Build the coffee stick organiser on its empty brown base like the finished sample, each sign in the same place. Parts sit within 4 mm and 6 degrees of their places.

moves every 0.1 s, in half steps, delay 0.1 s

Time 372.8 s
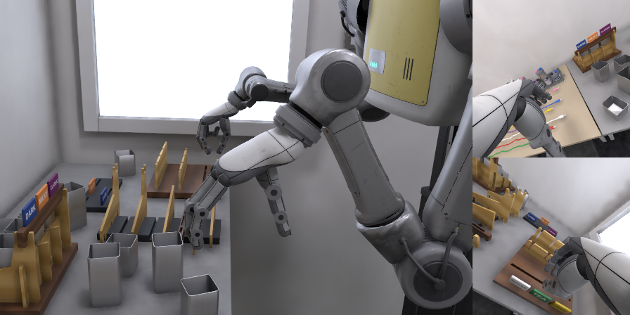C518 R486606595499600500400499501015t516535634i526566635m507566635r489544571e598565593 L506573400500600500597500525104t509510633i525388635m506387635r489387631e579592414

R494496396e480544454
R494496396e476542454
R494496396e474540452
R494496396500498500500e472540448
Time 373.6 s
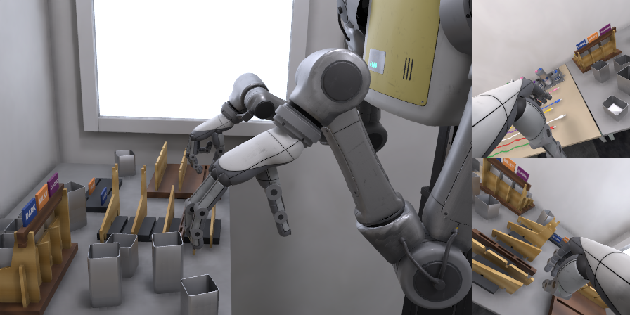C518 R483605549499600501400499500015t516535634i526566635m507566635r489544571e589583570 L506573401500600500597500525104t509510633i525388635m506387635r489387631e579592415

R494506398
R496518406
R496530420
R498538448
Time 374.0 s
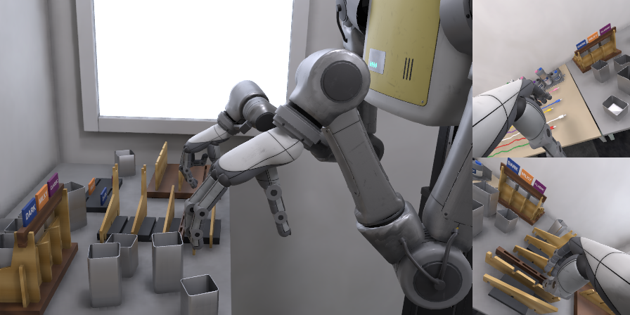C518 R482607527500600501400500500015t516535634i526566635m507566635r489544571e583589555 L506573400500600500597500525104t509510633i525388635m506387635r489387631e579592415

R500538474e500500504
R502524492498498500500e498496520
Re498498510
hold
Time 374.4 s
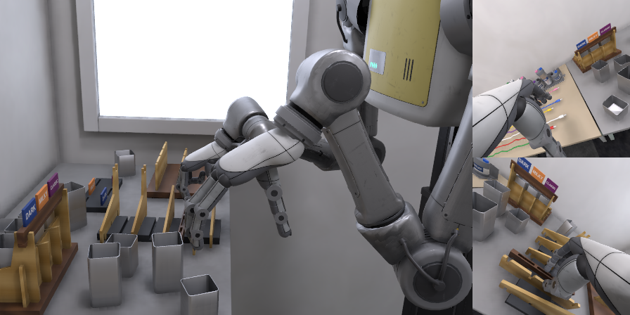C518 R481614519500600500400500499015t516535634i526566635m507566635r489544571e583590553 L506573400500600500597500525104t509510633i525388635m506387635r489387631e578592415

R502498500500500500500
R502500500
R502516500
R504532502
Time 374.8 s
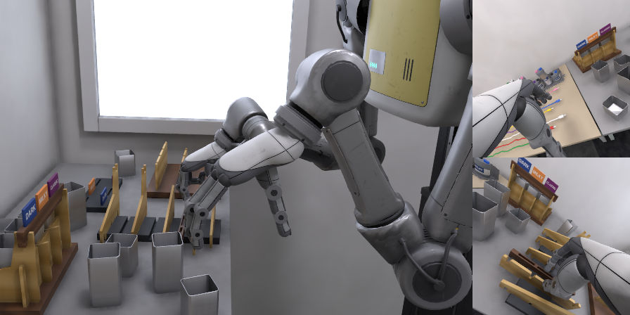C518 R481615520500600500400500499015t516535634i526566635m507566635r489544571e583590553 L506573400500600500597500525104t509510633i525388635m506387635r489387631e578592415

R504536500
R502534500t500501500i500498500m500499500
R502522500t501504500i500495500m500496500
R502510500i500495500m500496500
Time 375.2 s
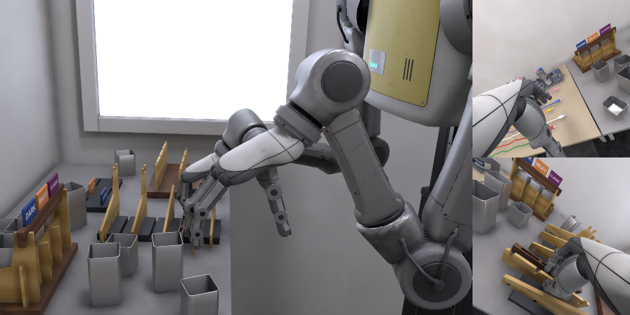C518 R482622520500600500400500499014t516535634i526566635m507566635r489544571e586590553 L506573400500600500597500525104t509510633i525388635m506387635r489387631e578592415

Ri500495500m500495500
Rt500503500i500494500m500495500
Ri500494500m500495500
Rt500498500i499499499m500495500
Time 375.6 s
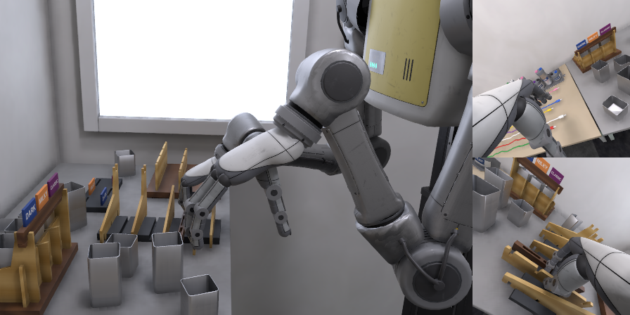C518 R482624520500600500400500499005t517539634i526560636m507560635r489544571e586590553 L506573400500600500597500525104t509510633i525388635m506387635r489387631e578592415

Rt500503499i499497498m500499499
Rt501510497i499496498m500498498r500500498
Rt502516495i499494498m500497497r500500497
R502496500t501515495i498493498m499495497r500500497
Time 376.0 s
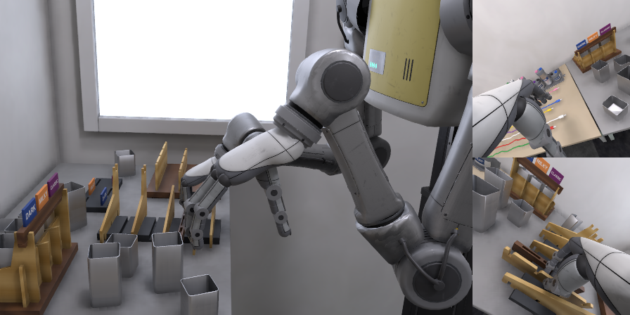C518 R482624520500600500400500499003t517539634i526558635m507558635r489544571e586590553 L506573400500600500597500525104t509510633i525388635m506387635r489387631e578592415

R502488500t501513495r500500497
R502476500t501513495i498492497r500500497
R502458502t501513496r500500497
R502442508t501513496r500501497
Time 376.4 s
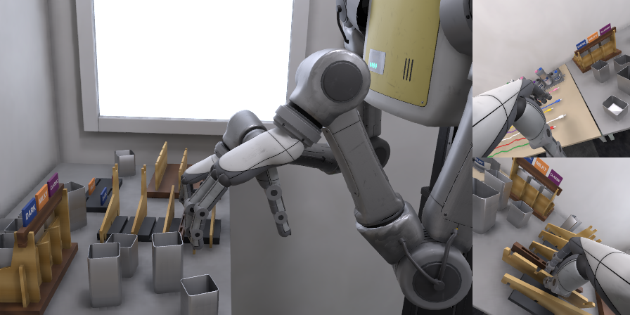C518 R482621520500600500400500499002t517540634i526558636m506558634r489544566e586590553 L506573400500600500597500525104t509510633i525388635m506387635r489387631e578592415

R502436534t501513496r500501497
R502440562t501513496r500501497
R502458582t501513496r500501497
R500476594t501513496m500495498
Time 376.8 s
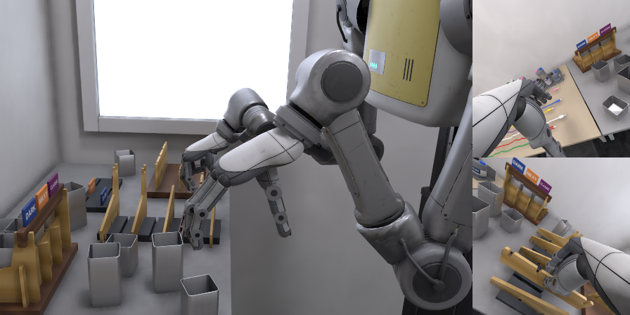C518 R482609527500600500400500499001t517540634i526558636m506558634r489545563e583589558 L506573400500600500597500525104t509510633i525388635m506387635r489387631e578592415

R502490598t500513496r500501499e516466574
R502498598t500513495e522462570
R502502598502498500500t500513495e524462560
R502504598t500513495e524464556
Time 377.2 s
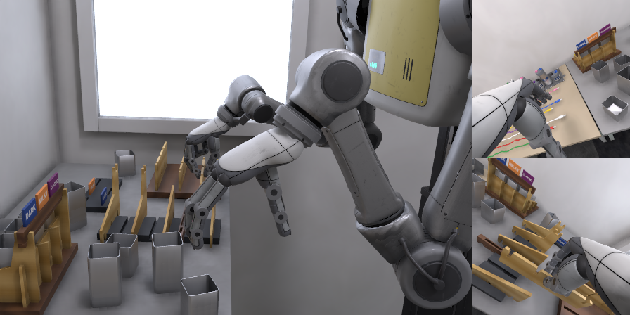C518 R481606548500600500400500499001t517541634i526558636m506559635r489546561e586582574 L506573401500600500597500525104t509510633i525388635m506387635r489387631e578592415

R502506596t500513495
R502504596t500513495
R502504596502500504500t500513496
R504504596506500508500t500513496
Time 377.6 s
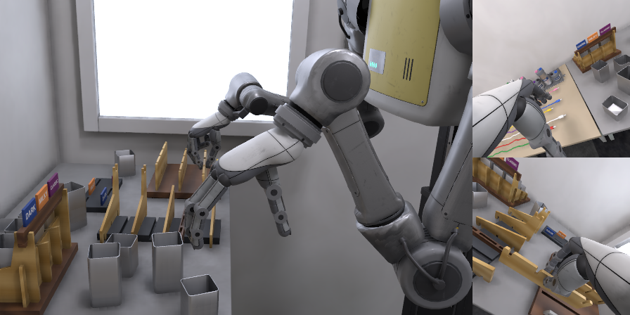C518 R481608570500600500400500498001t517541634i526558636m506559635r489546561e591573586 L506573401500600500597500525104t509510633i525388635m506387635r489387631e578592415

R506504596510498514500t500513496
R506506594514498520500t500513495
R506506586516498520500t500513495
R506506578516498520500t500513495
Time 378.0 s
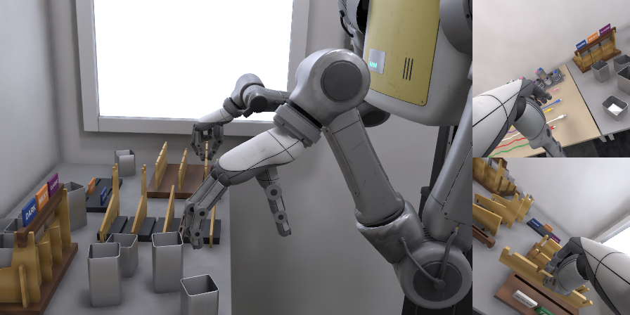C518 R481609592491599506400491496001t517541634i526558636m506559635r489546561e598566592 L506573401500600500597500525104t509510633i525388635m506387635r489387631e579592415

R506510560512500516500t500513496
R506516540508500510500t500513496
R502510518t500513496
R502502504502500502500t500513495
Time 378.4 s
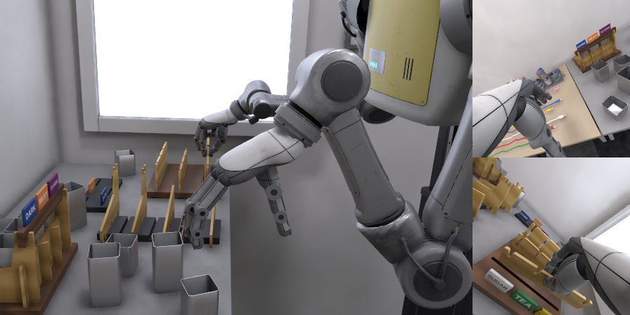C518 R481612606480597514402480494001t517540634i526558636m506559635r489546561e602564592 L506573401500600500597500525104t509510633i525388635m506387635r489387631e578592414

Rt499513495
Rt499513495
Rt499513496i498493498
Rt499513496
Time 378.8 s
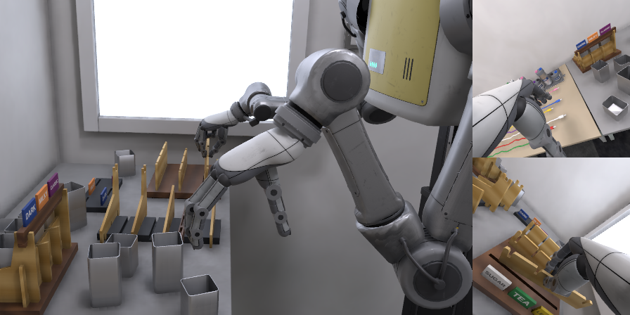C518 R481612607479597515402480494001t517541634i526558636m506559635r489546561e602564592 L506573400500600500597500525104t509510633i525388635m506387635r489387631e578592414

R502500498500502504500t499513496
R500506496500504512500t499513496
R500512496502504512500t499513496
R502512494t499513496
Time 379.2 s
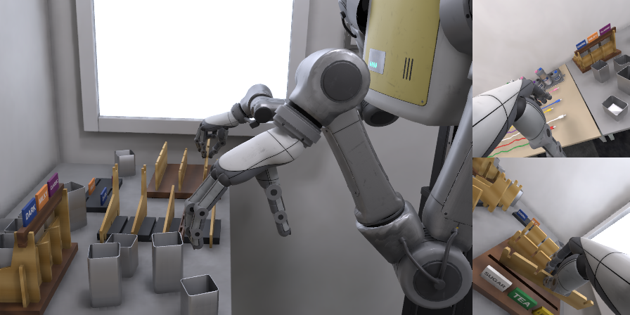C518 R480613607475596515403476495002t517541634i526558636m506559635r489546561e603567589 L506573401500600500597500525104t509510633i525388635m506387635r489387631e578592414

R502512492500502502500t499513495
R502508492t499512495
R504504490t499512495m500494497
R506502488t499512496
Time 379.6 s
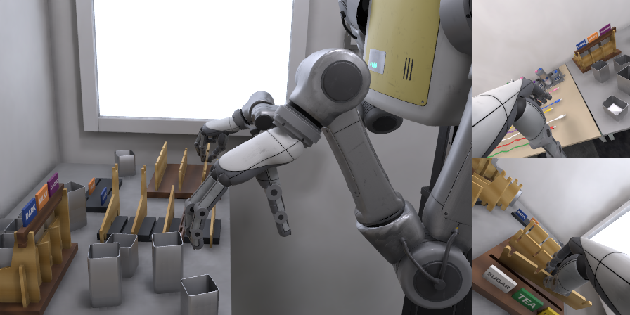C518 R480616606473595516404473497002t517541634i526558636m506559635r489546561e604570585 L506573401500600500597500525104t509510633i525388635m506387635r489387631e578592414

R504502488500500496500t499512496
R498502488500500488500t499513496
R492500490500502484500t499513496
R492500490500504482500t499513496
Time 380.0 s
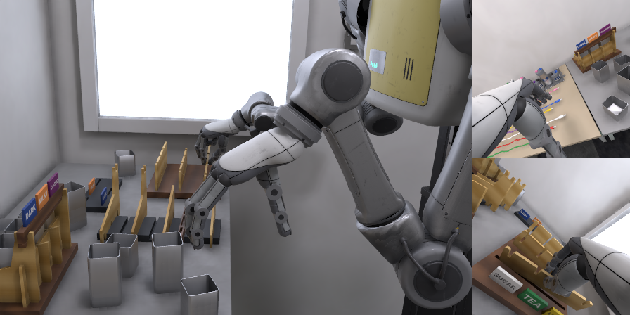C518 R481617604477596516403477497001t517540634i526558636m507558635r489546561e603570584 L506573400500600500597500525104t509510633i525388635m506387635r489387631e578592415

R492500492500504482500t498513496
R492502496498502482500t498513496
R494504496496502486500t498513495
R498508496492500494500t498513495
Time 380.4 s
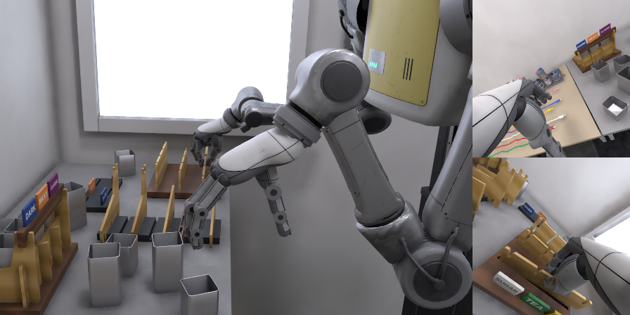C518 R479618602491598516400491499001t517540634i526558636m507558635r489546561e595571588 L506573400500600500597500525104t509510633i525388635m506387635r489387631e578592415

R502508498492500498500t498513495m499495498
R504508498492500500500t498513496
R502508498490500500500t498513496
R502510500490500500500t498513495
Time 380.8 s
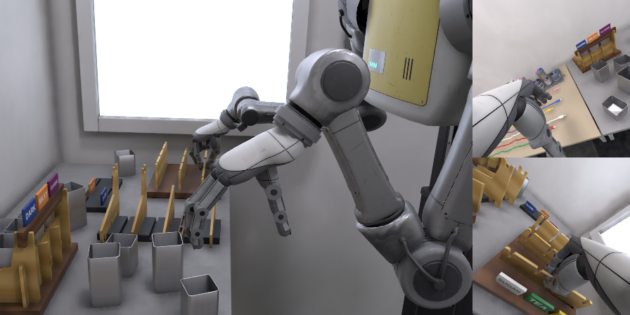C518 R479620602494599510400494500002t517541634i526558636m506559635r489546561e594570589 L506573401500600500597500525104t509510633i525388635m506387635r489387631e579592415

R502510504490500500500t498513495
R502508506490500500500t498512495
R502506506t498512496
R502500504498500502500t498512496
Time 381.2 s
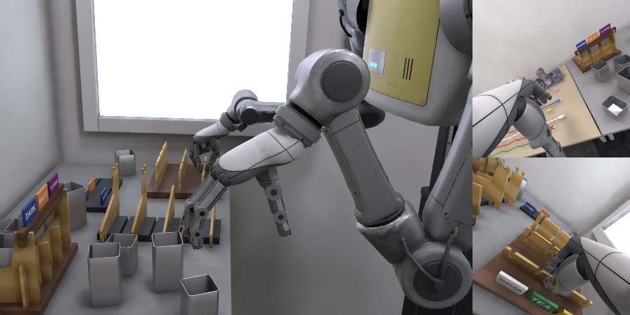C518 R479623603494600502400494501002t517541634i526558636m506559635r489546561e593568592 L506573401500600500597500525104t509510633i525388635m506387635r489387631e579592414

Rt498512496
R502500500t498512496
Rt497512496
Rt499506498i499497499m500497499
Rt500501500i500500501m500500501
Rt500499500i500501500m500501500
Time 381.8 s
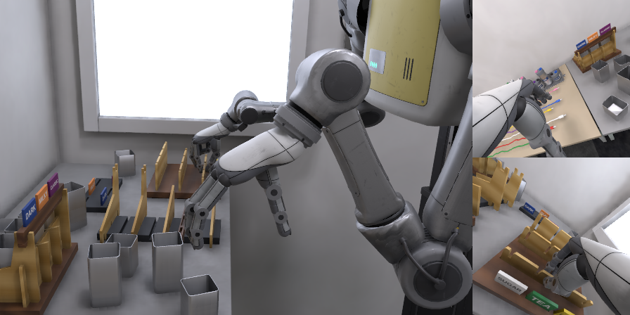C518 R479623603494600501400494501002t517540634i525558636m506559635r489546561e593568592 L506573400500600500597500525104t509510633i525388635m506387635r489387631e579592415

hold
Rt500499500i500501499m500501499
Rt500499500m500501500
Rt499495500i500505500m500505500
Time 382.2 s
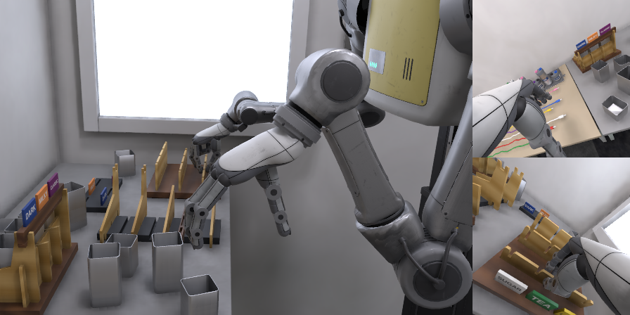C518 R479624603494600501400494501005t517538634i526559636m506560635r489546561e593568592 L506573401500600500597500525104t509510633i525388635m506387635r489387631e578592415

Ri500507500m500505500r500498505
Rr500497507
Rt500499500m500502500r500498507
R502492498t500501500r500500505
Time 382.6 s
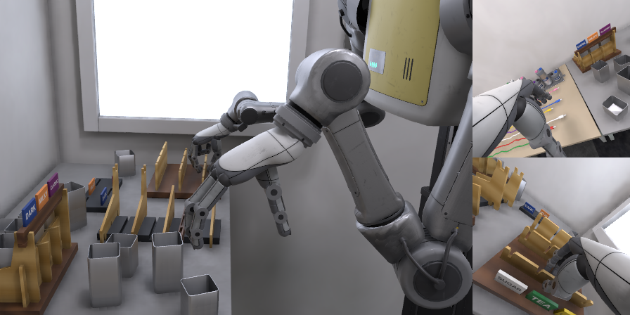C518 R479623603494600501400494501015t516534634i526566636m506565635r489544565e593568592 L506573401500600500597500525104t509510633i525388635m506387635r489387631e578592415

R502484498r500500504
R502472498
R502460500e500492510
R502460500
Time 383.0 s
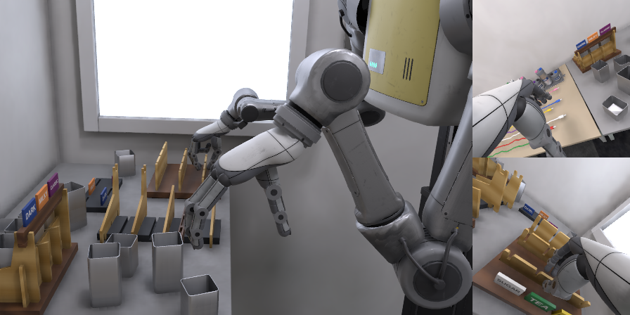C518 R478620603494600501400494501016t516535634i526567636m506566635r489543571e594567593 L506573401500600500597500525104t509510633i525388635m506387635r489387631e579592415

R502468498
R502478498
hold
hold
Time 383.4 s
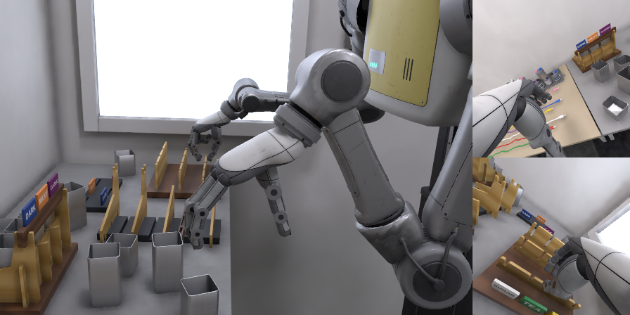C518 R479614603494600501400494501015t516535634i526567636m506566635r489543571e594565595 L506573401500600500597500525104t509510633i525388635m506387635r489387631e578592414

hold
hold
R502490498e498492500 L502492498e500492500
R502476498e498478500 L502478498e500478500
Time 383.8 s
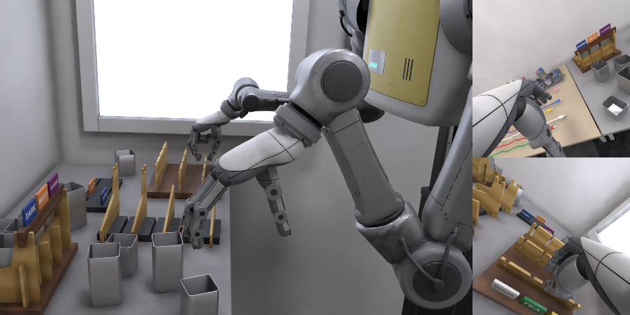C518 R479613603494600501400494501015t516535634i526567636m506566635r489543571e594565595 L506573401500600500597500525104t509510633i525388635m506387635r489387631e578592414

R502462500e498464500 L502464498e500464500
R502452500e498456502 L504454498e496458500
R502446498e498454504 L504448498e484454530
R502448498e498456504 L502450498e480452548
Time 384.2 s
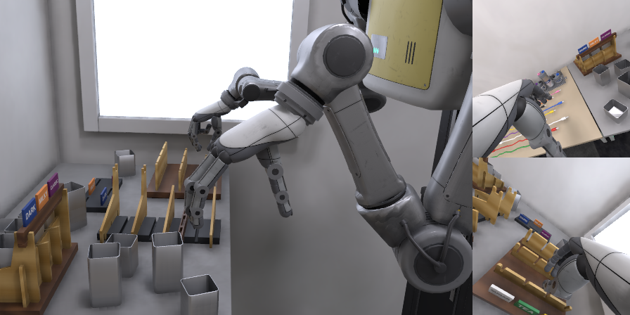C518 R478605603494600501400494501015t516535634i526567636m506566635r489543571e594558595 L506564400500600500597500525104t509510633i525388635m506387635r489387631e578585414

R502456500e498458502 L502456500e494458512
R502458500e498460500 L502458500e498458504
R504458496e498460498 L504460498e506462484
R504458496500500500500e498460500 L502460498e506460482
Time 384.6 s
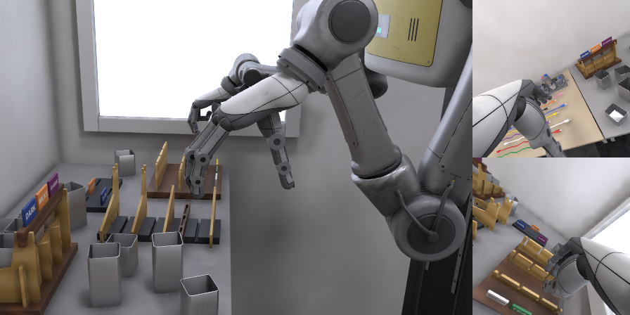C518 R478595603494600501400494501015t516535634i526567636m506566635r489543571e594548595 L506554401500600501597500525104t509510633i525388635m506387635r489387631e575575420

R502458498e498460500 L502460496e502460494
R502462500e496460500 L502462498e508462478
R502472500e498464496 L502472500e518466478
R502484498e498482496 L504486498e514480494
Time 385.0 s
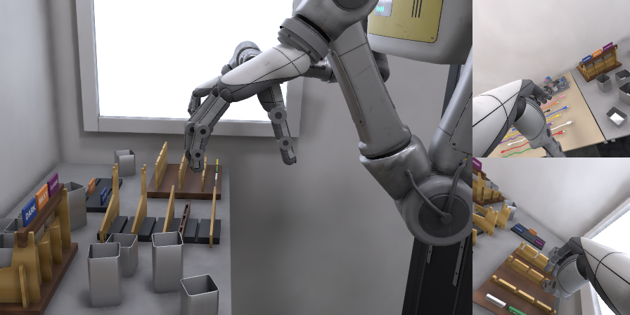C518 R478587603494600501400494501015t516535634i526567636m506566635r489543571e594539595 L506546400500600500597500525104t509510633i525388635m506387635r489387631e577566415

hold
hold
hold
hold
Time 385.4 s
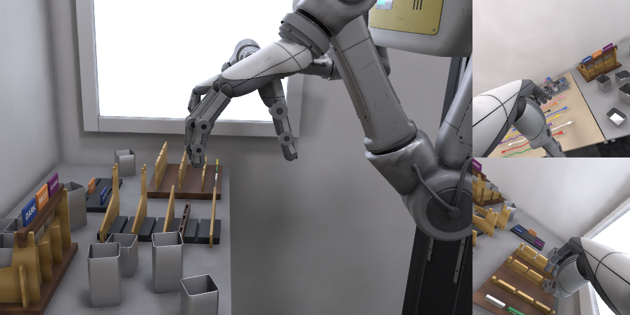C518 R478586603494600501400494501015t516535634i526567636m506566635r489543571e594537595 L506545400500600500597500525104t509510633i525388635m506387635r489387631e579564415

hold
B500499507
B501498520
B502497535
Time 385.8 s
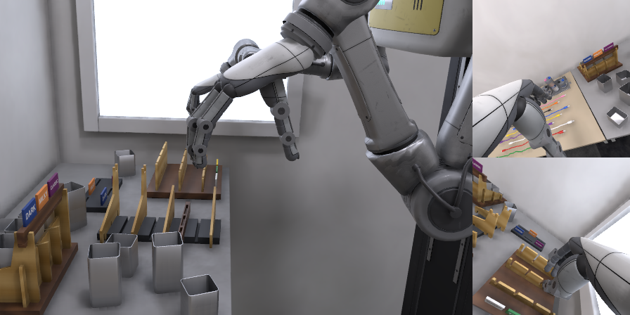C518 R477586601494600501400494499015t516535634i526567636m506566635r489543571e593537595 L507545399500600500596500527104t509510633i525388635m506387635r489387631e579564414

B503496548
B504494558
B505493565
B505493570
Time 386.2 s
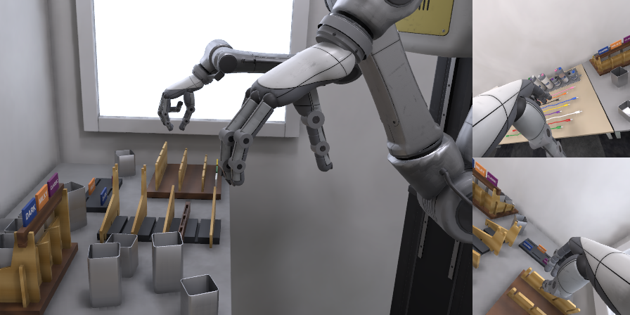C518 R456586582494600500402494484015t516535634i526567636m506566635r489543571e575537594 L518545387500600500591500541104t509510633i525388635m506387635r489387631e586564413

B504494570
B504494567
B504495561
B503495552
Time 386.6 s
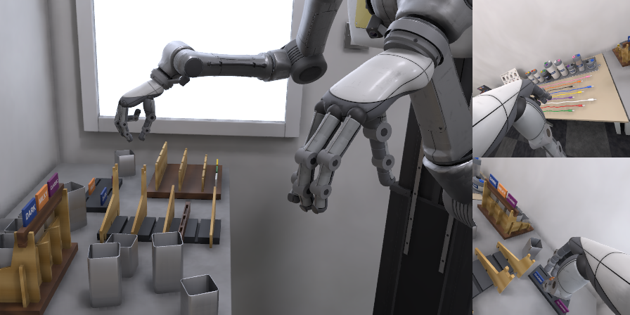C518 R435586552494600499407494463015t516535634i526567636m506566635r489543571e548537588 L536545374500600500580500559104t509510633i525388635m506387635r489387631e597564414

B502496539
L502498502 B502498524
B501499510
hold
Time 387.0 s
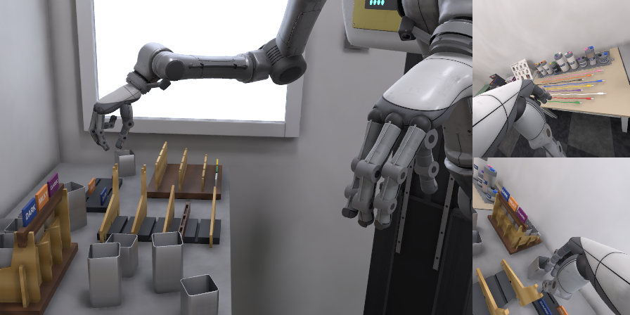C518 R427586535494600498411494454015t516535634i526567636m506566635r489543571e533537582 L545545369500600500574500567104t509510633i525388635m506387635r489387631e603564415

hold
hold
hold
hold
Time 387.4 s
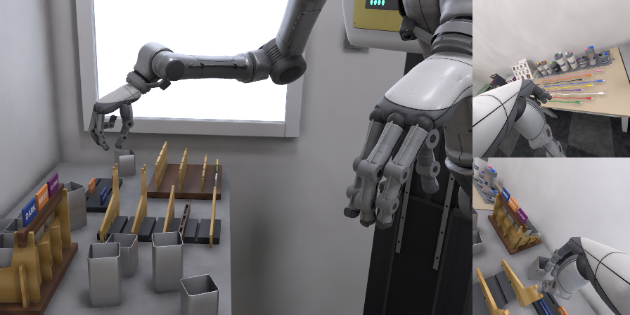C518 R427586535494600498411494454015t516535634i526567636m506566635r489543571e533537582 L545545369500600500574500567104t509510633i525388635m506387635r489387631e603564415

R506492500500496500500
R512486500500490500500
R518492498502484498500
R522502498502476498500
